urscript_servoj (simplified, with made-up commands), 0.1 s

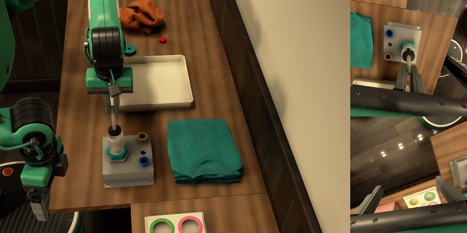R joints -6 122 17 107 123 -89 24, 464 -455 266, 0 0 -100, 0 100 0, 110. L joints 120 -5 -100 74 -58 87 -4, 532 -160 231, 0 0 -100, -98 -18 0, 8. Torso joints 597. Base. Camera 758 -985 1077, -5 69 -72, 99 11 3
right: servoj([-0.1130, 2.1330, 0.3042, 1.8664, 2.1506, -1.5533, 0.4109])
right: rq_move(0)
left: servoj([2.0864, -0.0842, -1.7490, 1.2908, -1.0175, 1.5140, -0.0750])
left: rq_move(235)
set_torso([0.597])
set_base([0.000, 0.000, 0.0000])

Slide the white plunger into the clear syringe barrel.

right: servoj([-0.1141, 2.1337, 0.3047, 1.8655, 2.1510, -1.5529, 0.4107])
left: servoj([2.0803, -0.0828, -1.7529, 1.2965, -1.0231, 1.5066, -0.0744])
left: rq_move(241)
set_base([0.000, 0.000, 0.0003])
